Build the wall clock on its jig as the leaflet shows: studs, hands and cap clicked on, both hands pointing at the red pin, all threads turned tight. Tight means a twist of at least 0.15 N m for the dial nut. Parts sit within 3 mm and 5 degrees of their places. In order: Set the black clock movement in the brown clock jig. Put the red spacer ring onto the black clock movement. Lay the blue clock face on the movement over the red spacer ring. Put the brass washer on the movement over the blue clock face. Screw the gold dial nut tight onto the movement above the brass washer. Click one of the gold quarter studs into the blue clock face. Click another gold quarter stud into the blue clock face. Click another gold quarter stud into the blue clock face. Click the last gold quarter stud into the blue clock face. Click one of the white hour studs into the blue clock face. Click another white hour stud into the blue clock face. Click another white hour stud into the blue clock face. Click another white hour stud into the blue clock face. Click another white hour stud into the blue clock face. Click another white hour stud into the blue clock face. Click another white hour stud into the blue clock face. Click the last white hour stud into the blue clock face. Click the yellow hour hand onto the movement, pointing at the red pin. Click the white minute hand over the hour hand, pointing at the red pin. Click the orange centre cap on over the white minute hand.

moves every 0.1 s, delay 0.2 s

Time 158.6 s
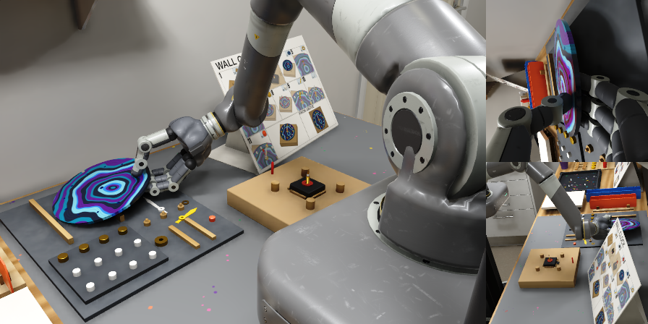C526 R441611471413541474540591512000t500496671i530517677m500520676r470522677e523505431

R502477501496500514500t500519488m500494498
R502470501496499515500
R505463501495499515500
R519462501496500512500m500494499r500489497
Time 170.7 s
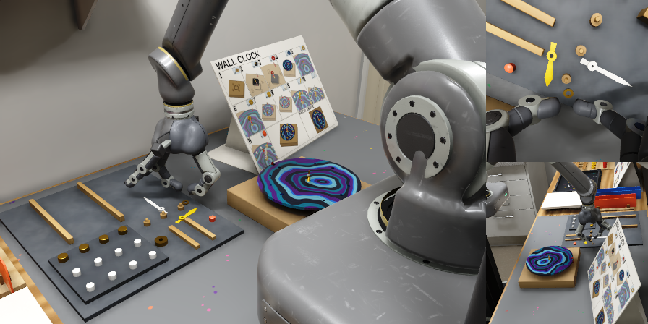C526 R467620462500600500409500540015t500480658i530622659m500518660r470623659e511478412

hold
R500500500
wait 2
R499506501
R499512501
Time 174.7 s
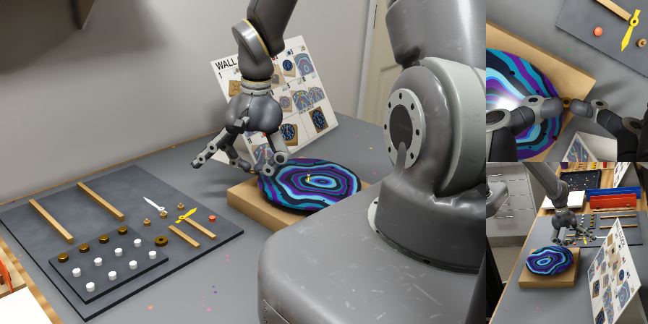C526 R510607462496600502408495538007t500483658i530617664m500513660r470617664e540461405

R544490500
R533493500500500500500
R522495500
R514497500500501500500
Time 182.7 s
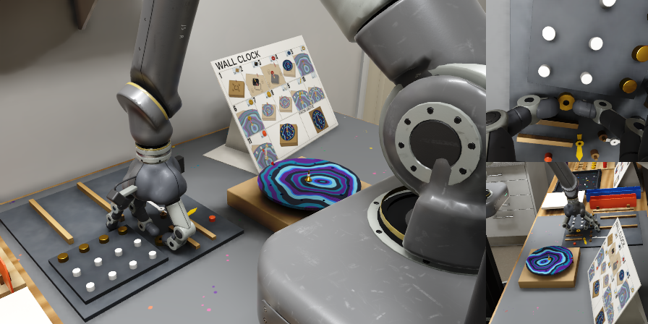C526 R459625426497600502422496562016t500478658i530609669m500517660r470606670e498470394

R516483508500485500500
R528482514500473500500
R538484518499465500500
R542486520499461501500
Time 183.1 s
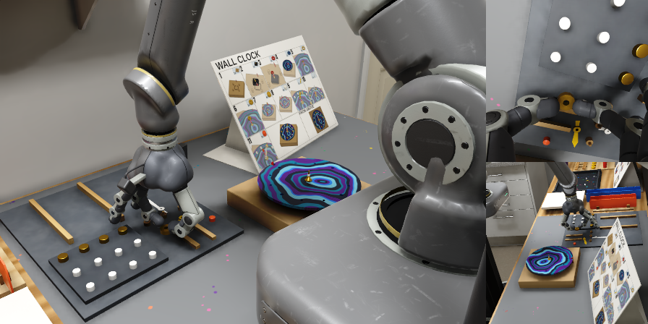C526 R464619429497600502413496548016t500479658i530605671m500517660r470606670e503466394

R543488521500459501500
R543488521500459500500
R542488520499460500500
R541489520499461500500
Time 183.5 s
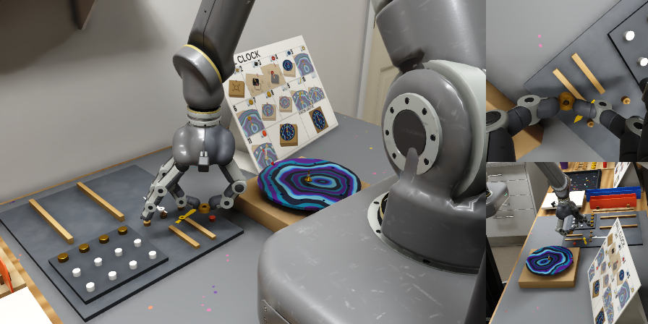C526 R484612438495600500402495482016t500479658i530605671m500517660r470606671e529461402

R541489520500461500500
R541489520500461500500
R540489519499461500500
R540490519499461500500
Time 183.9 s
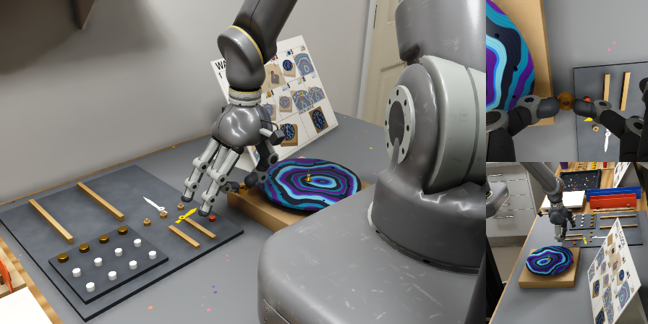C526 R500608446496600497424495435016t500479658i530605671m500517660r470606671e543461405

R540489520499461500500
R541489519499461500500
R539490519500462500500
R533491516500468500500
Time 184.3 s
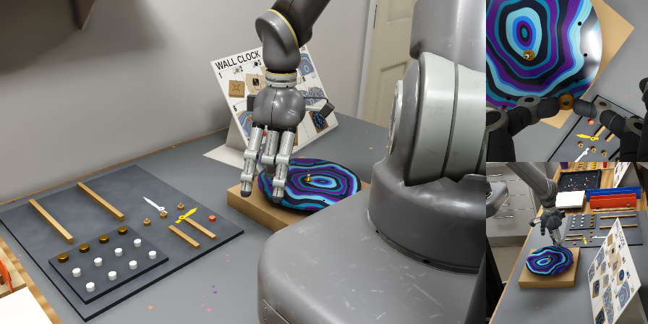C526 R518603454498600494474494404015t500479658i530605671m500517660r470606671e560462405

R525493512500475499500
R517495508500483499500e513504500
R511497506500490500500e514505501
R506498503500494500500e512505501
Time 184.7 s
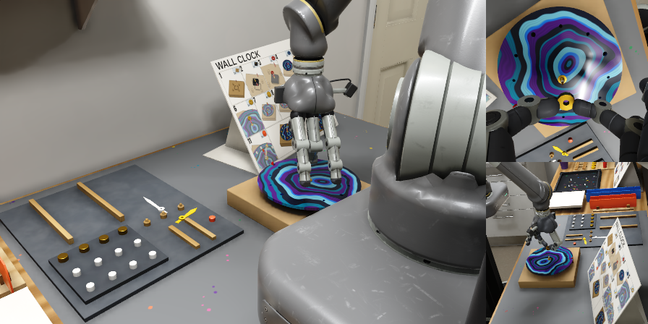C526 R531599460501600494519493402015t500479658i530605671m500517660r470606671e570463404

R503499501e508505501
Re504503501
R500500500500500500500
R500500500
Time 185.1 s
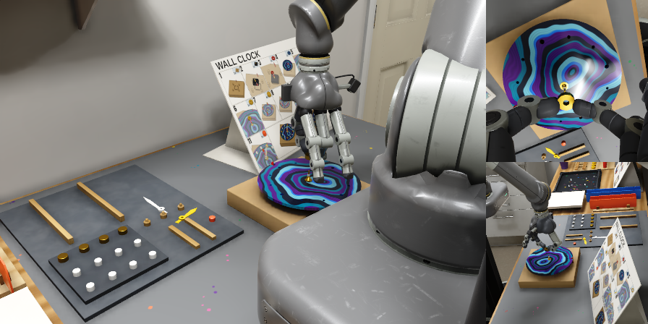C526 R534598462502600494527493404015t500479658i530605671m500517660r470606671e575465404

hold
R500501500
R499507499
R499514499
R499519499
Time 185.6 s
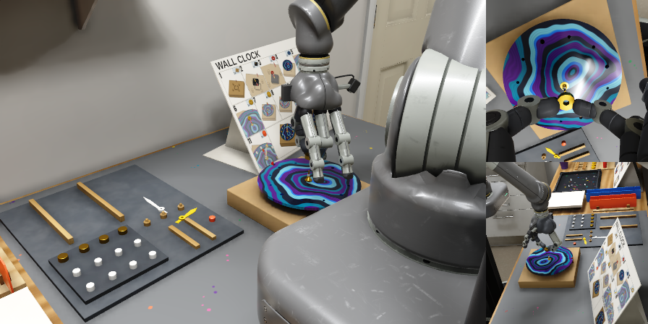C526 R534599462502600494527493404015t500479658i530605671m500517660r470606671e576466405

R499520499
R499516500
R500510500
R500507500
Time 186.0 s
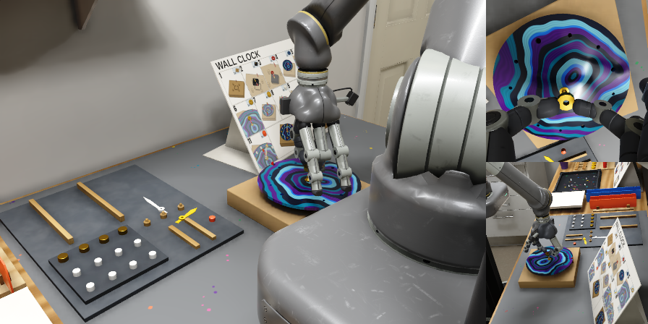C526 R533607461502600493527493404015t500479658i530605671m500517660r470606671e575470409

R500506500
R500504500
R500503500500504500500
R500502500500518500500
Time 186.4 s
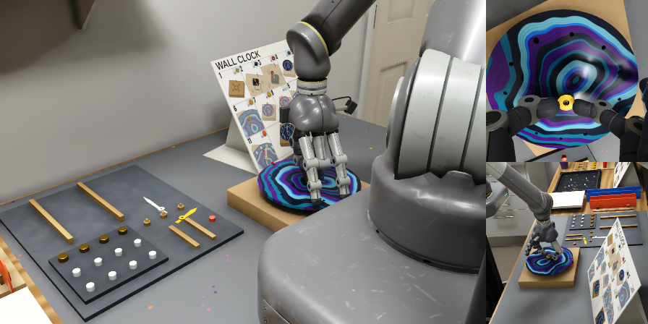C526 R533610461502600493527493404015t500479658i530605671m500517660r470606671e575472411

R500502500500534500500
R500501500500547500500
R500501500500554500500
R500501500500557500500
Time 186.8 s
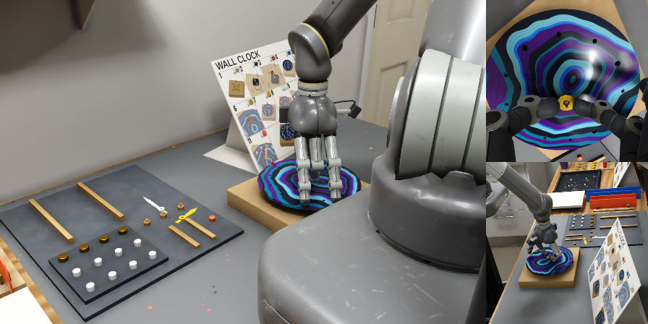C526 R533611462500600493500493400016t500479658i530605671m500518660r470606671e574471410

R500501500500557500500
R500501500500555500500
R500501499500554500500
R500501499500555500500
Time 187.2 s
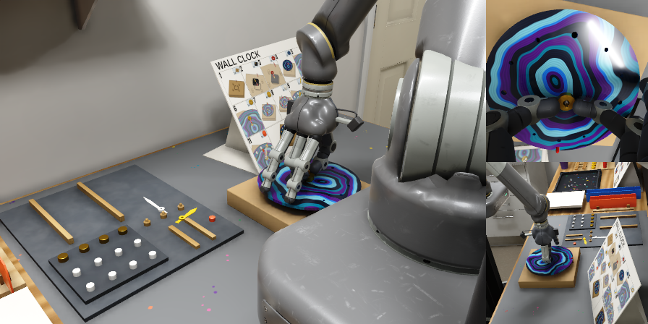C526 R533611462495600496425494434016t500479658i530605671m500518660r470606671e569467409

R500501499500556501500
R500501499500556501500
R500501499499556500500
R500501499499557500500t500502500m500495498
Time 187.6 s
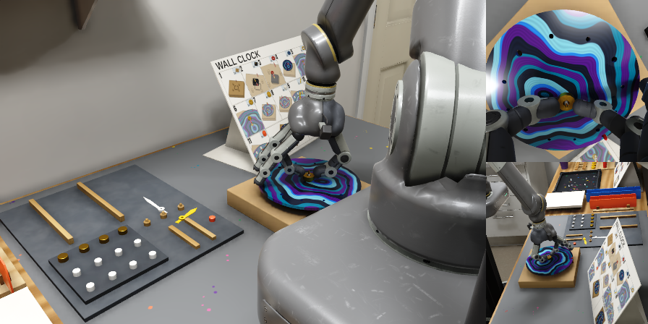C526 R533611462493600502403493523016t500479658i530605671m500518660r470606671e558462405

R500501499500557500500
R500501499500556500500
R500501499500556500500
R500501499500557499500
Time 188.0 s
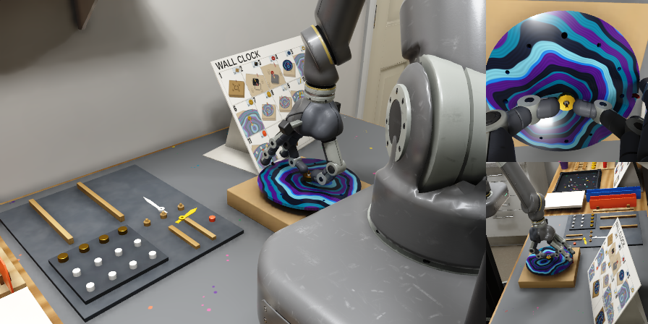C526 R534611462496600506455493589016t500479658i530605671m500518660r470606671e545460404

R500501499500556499500
R500501499500556500500e470504498
R500501499500557500500
R500501499500557500500
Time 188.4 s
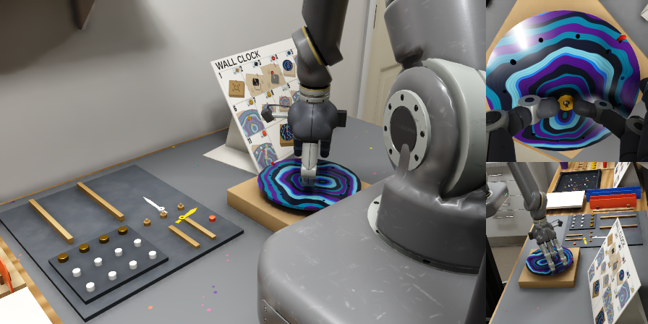C526 R534611462503600507538493592016t500479658i530605671m500518660r470606671e531460402

R500502499500556499500
R500502500500556499500
R500502500500556500500
R500501500500556500500e477512501
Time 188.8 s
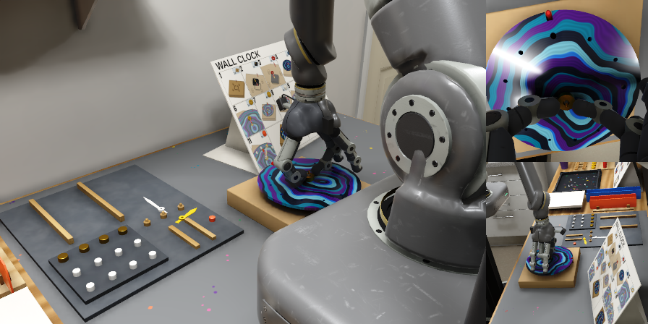C526 R534611462506600502595493530016t500479658i530605671m500517660r470606671e518464401

R500501500500556500500
R500502500500556500500
R500502500499556500500
R500501500499557500500
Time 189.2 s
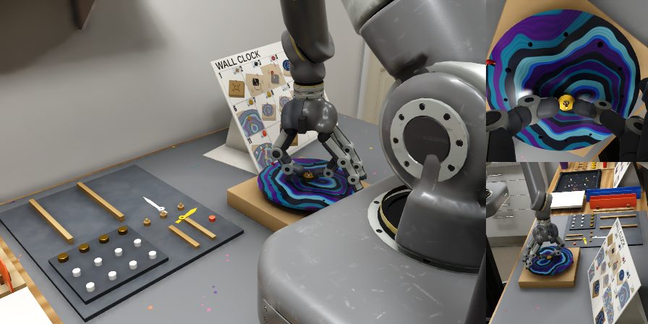C526 R534611461505600497584494447016t500478658i530605671m500517660r470606671e508469401

R500502500500557499500
R500502500500556499500
R500502500500555500500e484515501
R500501500500549501500
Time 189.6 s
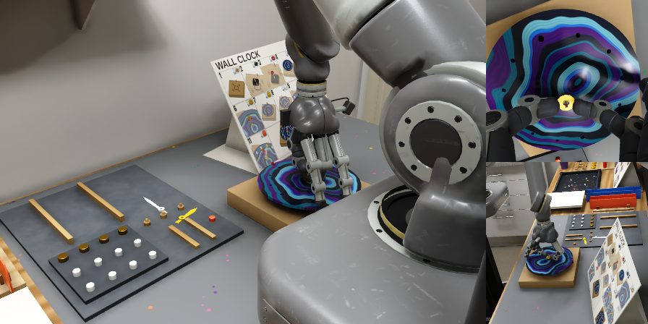C526 R533611461502600494524493403016t500478658i530605671m500517660r470606671e500474401

R500501500499539500500t500501500m500496498
R500502500499523500500m500499499
Rt500499500m500501500
Rt500497500m500502500
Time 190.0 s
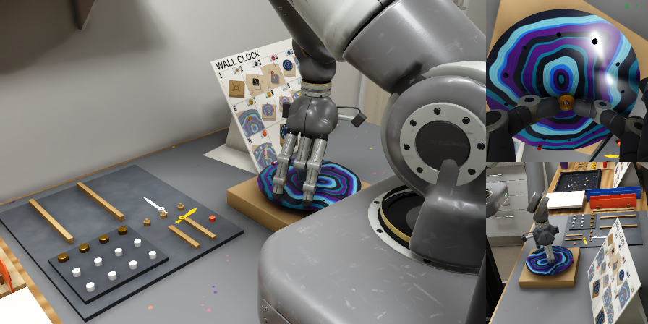C526 R533611462497600494452493412016t500478658i530605671m500517660r470606671e493480401

R500501499m500503500
Rm500502500
hold
Rt500501500i500507496m500501500r500506496
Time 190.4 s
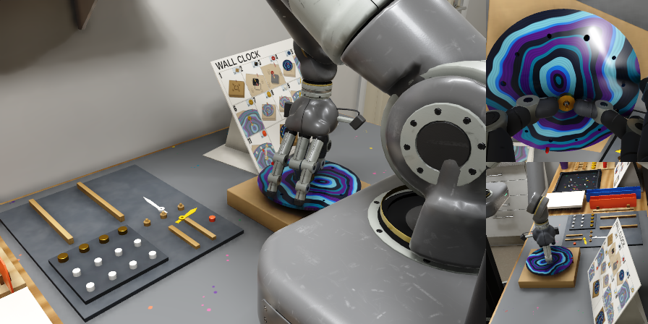C526 R533611462496600494446493416019t500477658i530605671m500519660r470606671e493481401

Rt500501500i500513491r500512492
Ri500515490r500513491
Ri500511492r500510493
R500500500500497500500r500506495
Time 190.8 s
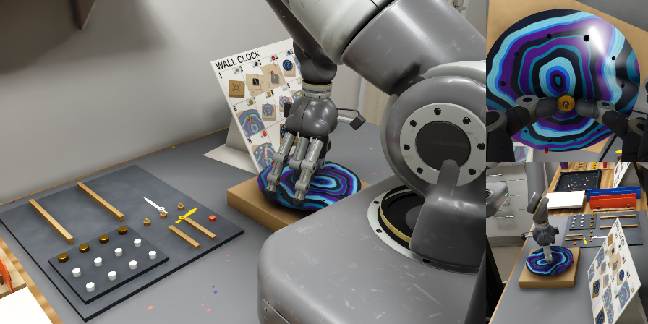C526 R533611462496600494447493416021t500476658i530614666m500521660r470614665e493481401

R501500500498484501500
R501500500497468501500
R501500500498456501500i500500499
R499500500499448500500
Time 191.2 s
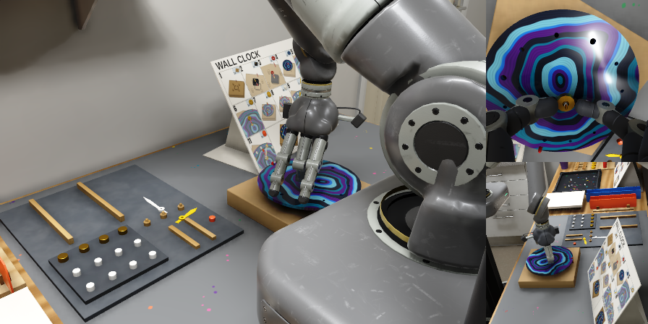C526 R534611461497600491470490405021t500477658i530622659m500521660r470621659e496479403

R499500500500446500500i500500499
R500500500500446500500i500502498
R501500500500446500500i500502498
R500500499500446500500i500505495e518485497
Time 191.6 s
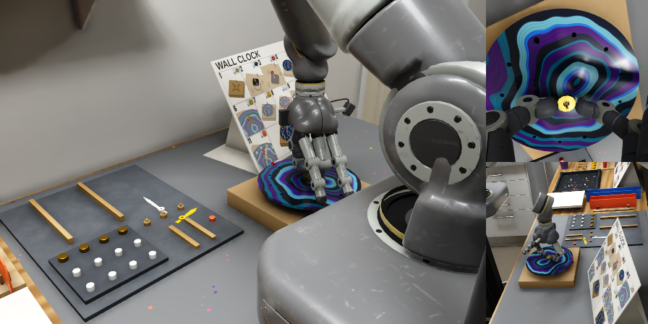C526 R534611462504599491539490408021t500477658i530617663m500521660r470622659e500476403

R499500499500445500500
R500499500500445500500
R500499500500446500500
R500500500500446500500
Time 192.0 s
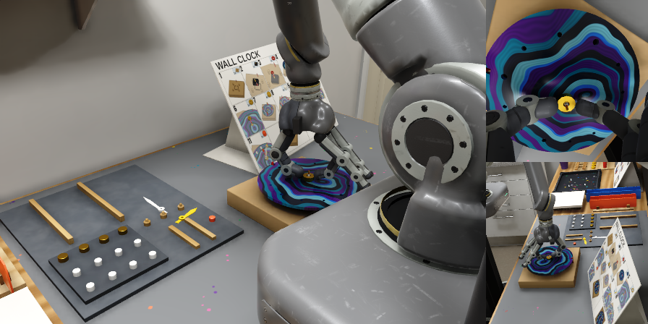C526 R534611462510599496594490468021t500477658i530616664m500521660r470622659e508469401

R500500499500446500500
R500500500500446500500i500507494r500501499
R500500500500446500500r500502499
R501500500500446501500
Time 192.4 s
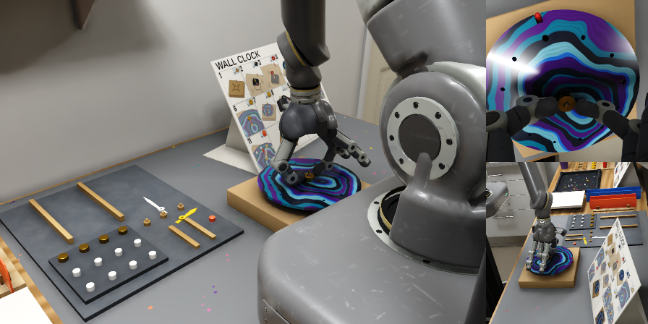C526 R534611462509599506581489558021t500477658i530617664m500521660r470622659e521462401

R501499500500446501500i500503497
R501499499500446500500i500503497
R500500500500446500500
R500500500499446501500i500503497
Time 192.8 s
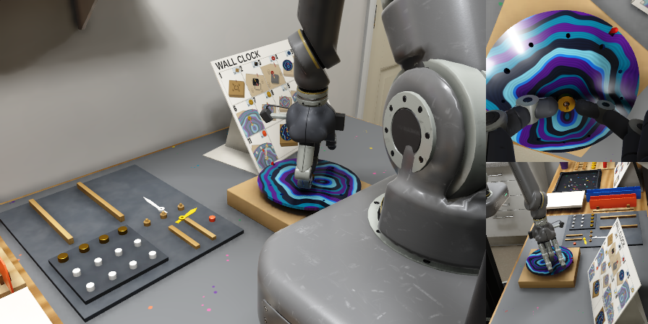C526 R534611462502599511510489599021t500477658i530618663m500521660r470624658e536459402

R501500500499446501500i500503497r500500499e545504506
R501500500500446501500i500503497
R500500500500446501500r500502498
R500500500500446500500i500505496
